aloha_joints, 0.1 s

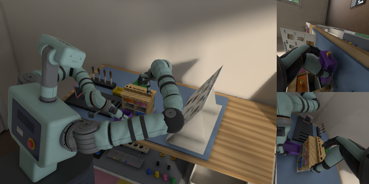R joints 103 69 -66 99 137 -70 -3, 541 -99 1011, 2 9 -100, 26 96 9, 68, tips 13 -1 104, 18 79 105, 3 80 105. L joints 88 38 -80 129 53 -90 59, 446 -31 829, 55 16 -82, -29 96 0, 53, tips 14 -7 105, 18 -72 105, 4 -72 105. Torso joints 146. Base. Camera -301 -885 1799, 58 57 -58, 71 -70 2
[1.544, 0.670, -1.396, 2.253, 0.929, -1.566, 1.024, 0.66, 0.014, -0.007, 0.105, 0.018, -0.072, 0.105, 0.004, -0.072, 0.105, 1.795, 1.196, -1.155, 1.732, 2.394, -1.219, -0.052, 0.85, 0.013, -0.001, 0.104, 0.018, 0.079, 0.105, 0.003, 0.080, 0.105, 0.146, 0.000, 0.000, 0.000]

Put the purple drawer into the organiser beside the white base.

[1.546, 0.682, -1.396, 2.235, 0.927, -1.539, 0.995, 0.47, 0.015, -0.024, 0.103, 0.017, -0.060, 0.104, 0.004, -0.067, 0.104, 1.796, 1.196, -1.155, 1.732, 2.394, -1.220, -0.052, 0.84, 0.013, -0.001, 0.104, 0.018, 0.079, 0.105, 0.003, 0.080, 0.105, 0.146, 0.000, 0.000, 0.000]
